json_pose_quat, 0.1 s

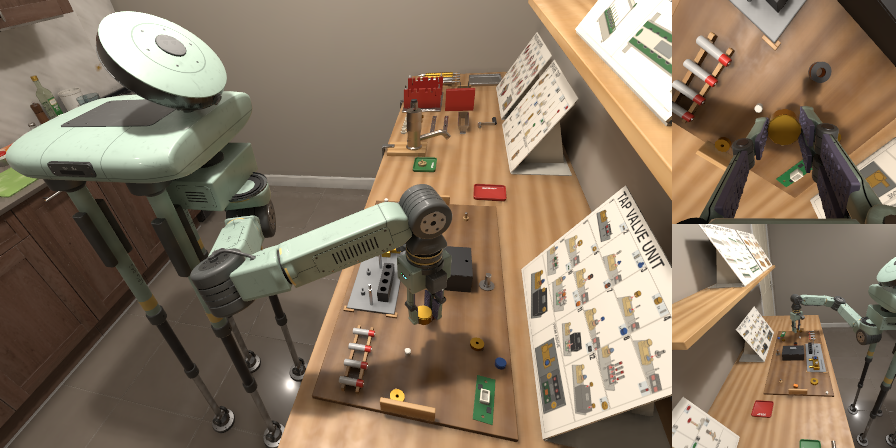R 691 -194 118, 1 -1 -100, 76 65 0, 33. Base. Camera 723 -694 727, -28 75 -60, 96 26 -12
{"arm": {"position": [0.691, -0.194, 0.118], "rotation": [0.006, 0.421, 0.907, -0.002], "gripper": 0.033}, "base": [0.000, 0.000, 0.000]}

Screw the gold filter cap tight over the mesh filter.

{"arm": {"position": [0.666, -0.130, 0.121], "rotation": [0.000, 0.253, 0.967, 0.001], "gripper": 0.028}}
